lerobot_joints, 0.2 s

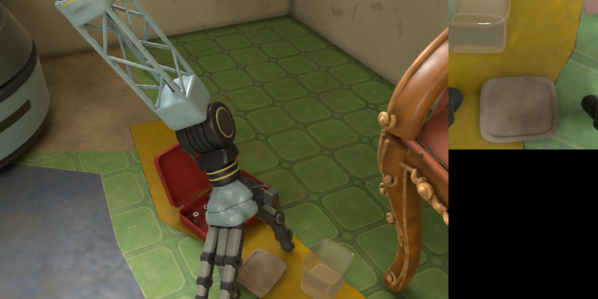R joints 17 94 25 65 59 -31 21, 933 -103 30, 50 -28 -82, -39 -92 7, 135, tips 0 -80 176, 30 122 159, 0 78 178, -30 125 157. Torso joints 61. Camera 1035 -604 716, -26 73 -63, 94 34 1
{"j1.pos": 16.9, "j2.pos": 93.6, "j3.pos": 25.3, "j4.pos": 64.6, "j5.pos": 58.5, "j6.pos": -31.2, "j7.pos": 21.1, "grip.pos": 89, "thumb_x.pos": 0.0, "thumb_y.pos": -80.3, "thumb_z.pos": 176.1, "index_x.pos": 30.3, "index_y.pos": 122.2, "index_z.pos": 159.3, "middle_x.pos": 0.0, "middle_y.pos": 78.0, "middle_z.pos": 178.4, "ring_x.pos": -30.3, "ring_y.pos": 124.5, "ring_z.pos": 157.1, "t1.pos": 61.3}

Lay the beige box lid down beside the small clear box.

{"j1.pos": 16.9, "j2.pos": 93.5, "j3.pos": 25.3, "j4.pos": 64.7, "j5.pos": 58.5, "j6.pos": -31.2, "j7.pos": 21.1, "grip.pos": 89, "thumb_x.pos": 0.0, "thumb_y.pos": -81.0, "thumb_z.pos": 176.2, "index_x.pos": 30.3, "index_y.pos": 125.2, "index_z.pos": 156.3, "middle_x.pos": 0.0, "middle_y.pos": 78.4, "middle_z.pos": 178.3, "ring_x.pos": -30.3, "ring_y.pos": 124.8, "ring_z.pos": 157.4, "t1.pos": 61.3}
